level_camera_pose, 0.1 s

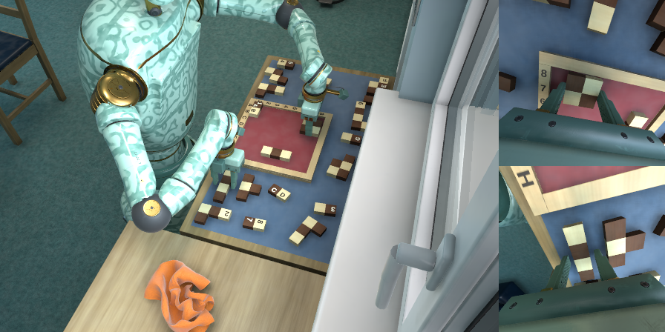R -129 1077 820, -4 99 -13, 95 0 -31, 45. L 138 1064 1024, -1 100 1, -33 1 -94, 59. Base. Camera 1100, -4 78 63, 100 5 0
R468769455496599487595500469045 L535766506499600501467501406059 B500500500

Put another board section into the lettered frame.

L535767506499600501467501406049
